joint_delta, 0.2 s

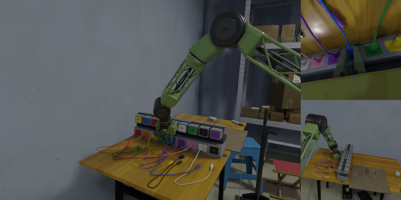R joints 7 51 92 -40 41 116, 931 -208 37, 0 -42 -91, 100 -1 0, 16. Torso joints 574. Base. Camera 457 751 472, 53 -83 -18, -84 -54 1

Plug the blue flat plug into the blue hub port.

R505500499498499496493 B500500500
